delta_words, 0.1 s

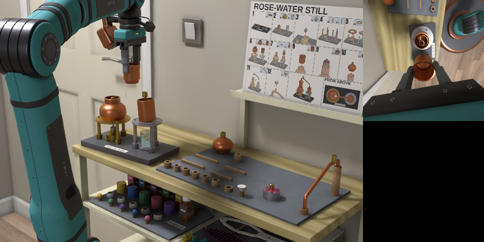R -155 322 1605, 1 100 0, -46 0 -89, 50. Camera 598, 0 29 96, 100 0 0

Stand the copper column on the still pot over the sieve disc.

R left 52 down 14 away 41 tipaway 0 close 11
